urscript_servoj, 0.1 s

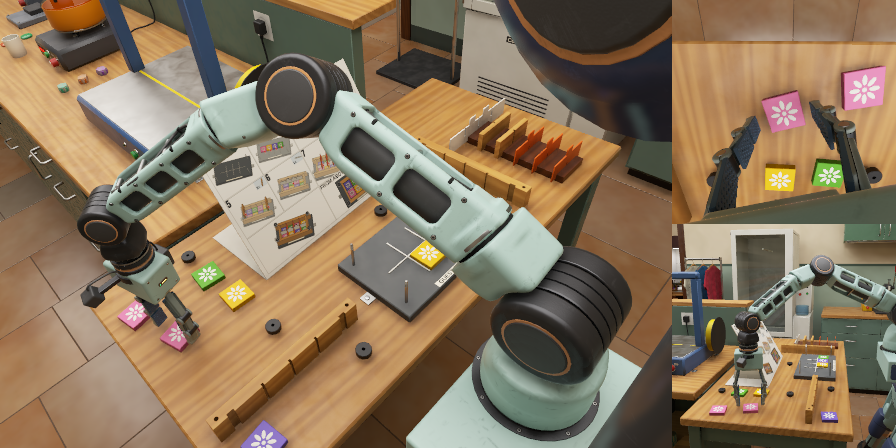R joints -3 60 39 76 -40 59 -57, 573 257 41, -1 -1 -100, 96 27 -1, 74. Torso joints 412. Base. Camera -51 341 774, 56 -44 -70, -69 -72 -10
servoj([-0.0524, 1.0479, 0.6802, 1.3197, -0.6956, 1.0225, -0.9899])
rq_move(118)
set_torso([0.412])
set_base([0.000, 0.000, 0.0000])

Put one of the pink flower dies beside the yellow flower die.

servoj([-0.0590, 1.0637, 0.6697, 1.3207, -0.7026, 1.0025, -0.9837])
